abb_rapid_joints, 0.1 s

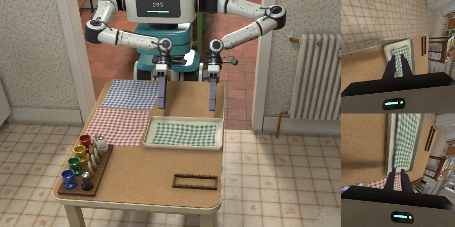R joints 86 2 -103 99 42 -85 13, 513 62 82, 67 1 -74, 74 1 67, 19. L joints 82 68 -102 128 -148 62 -10, 508 274 81, 67 1 -74, 74 1 67, 20. Torso joints 365. Base. Camera 1868 350 1017, -80 -15 -58, -15 99 -5
T_ROB_R: MoveAbsJ [85.8,2.2,-103.2,98.5,42.0,-84.9,13.2], vmax, fine, tool0;
T_ROB_R: g_MoveTo 18.8;
T_ROB_L: MoveAbsJ [82.2,67.7,-102.4,128.3,-147.7,62.4,-10.4], vmax, fine, tool0;
T_ROB_L: g_MoveTo 19.5;
Set_torso [365.1];
Set_base [0.0,0.0,0.0];

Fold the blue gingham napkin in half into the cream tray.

T_ROB_R: MoveAbsJ [86.6,2.1,-102.9,99.2,42.8,-85.6,13.5], vmax, fine, tool0;
T_ROB_L: MoveAbsJ [82.7,68.1,-102.1,129.2,-146.9,63.1,-10.8], vmax, fine, tool0;
Set_base [-0.1,0.0,0.0];
